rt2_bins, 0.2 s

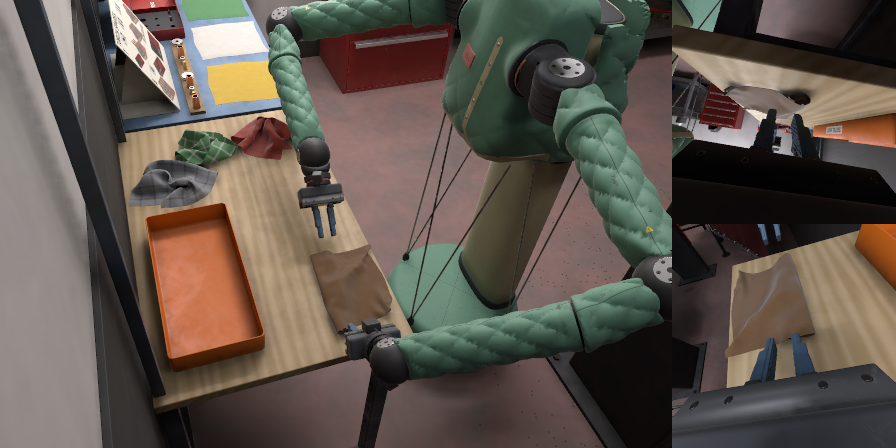R 615 200 908, 4 80 -60, 100 -3 3, 22. L 633 497 906, 0 -80 -60, 100 -3 3, 22. Base. Camera 967 1176 2011, -25 -65 -72, -95 31 5

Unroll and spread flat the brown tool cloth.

0 138 128 123 143 130 128 204 138 128 122 113 133 126 204 128 128 128
